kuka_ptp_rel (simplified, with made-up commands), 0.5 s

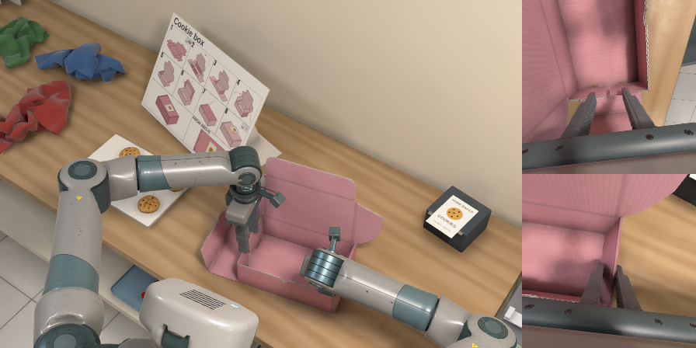R joints 64 28 -82 115 -143 93 -95, 615 -85 50, 50 -2 -87, -4 -100 0, 22. L joints 83 30 -92 91 84 -84 -32, 645 150 80, 1 -1 -100, -100 4 -1, 51. Torso joints 767. Base. Camera -402 -285 1581, 62 24 -75, 34 -94 -2

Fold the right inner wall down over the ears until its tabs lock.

R: PTP_REL {A1 0.17, A2 -0.12, A3 0.03, A4 -0.29, A5 0.34, A6 0.09, A7 -0.12}
R: GRIP(8.7)
L: GRIP(52.6)
